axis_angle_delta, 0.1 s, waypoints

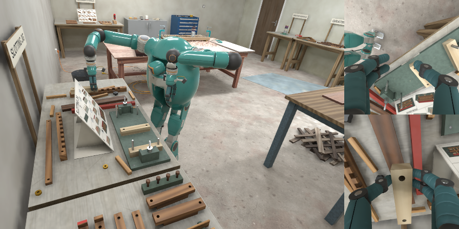R 457 -291 139, 1 2 -100, 60 80 2, 31, tips 0 -24 145, 12 24 146, -12 24 146. L 368 260 213, 0 0 -100, 94 34 0, 46, tips 0 32 146, 12 -31 146, -12 -31 147. Base. Camera 1232 835 721, -73 -46 -51, -57 82 8

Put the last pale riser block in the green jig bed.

right position: -2.2 4.5 2.1; rotation: -0.47 -0.11 -0.88 1.1; gripper: 1.7; thumb: 0.0 3.2 -1.5; index: 0.0 -2.7 -1.0; middle: 0.0 -2.7 -1.1
left position: 0.0 0.0 0.0; rotation: -0.19 0.18 0.96 0.6; gripper: 4.6; thumb: 0.0 0.0 -0.1; index: 0.0 0.0 0.0; middle: 0.0 -0.1 0.0
base: 0.0 0.0 0.0
